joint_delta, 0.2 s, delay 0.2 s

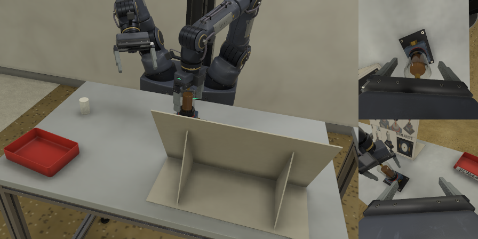R joints -4 5 12 112 -8 21 163, 504 -107 197, 66 39 -64, 51 -86 0, 110. L joints -23 38 -2 74 -18 76 89, 523 79 105, 0 0 -100, -88 47 0, 110. Torso joints 455. Base. Camera 1467 231 668, -82 -16 -56, -22 97 5

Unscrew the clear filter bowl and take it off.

L556505602494438521024456 B500500500
